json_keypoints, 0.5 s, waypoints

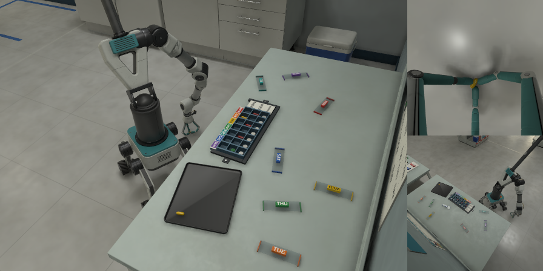R 292 -383 -20, 0 0 -100, -98 17 0, 11, tips 0 -11 168, 10 6 168, -11 7 168. Base. Camera -1479 432 1744, 65 -34 -68, -52 -85 -7
{"arm": {"points": [291.8, -382.9, 100.2, 307.2, -386.0, -19.8, 276.5, -380.6, -19.8], "thumb": [0.0, -11.2, 168.0], "index": [10.1, 6.4, 167.9], "middle": [-10.7, 6.9, 167.9]}, "base": [0.0, 0.0, 0.000]}

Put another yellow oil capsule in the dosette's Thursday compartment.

{"arm": {"points": [291.1, -382.9, 114.3, 300.9, -385.1, -5.7, 281.2, -381.6, -5.6], "thumb": [0.0, -10.1, 166.7], "index": [8.2, 4.4, 165.7], "middle": [-8.8, 5.0, 165.7]}, "base": [0.0, 0.2, 0.001]}
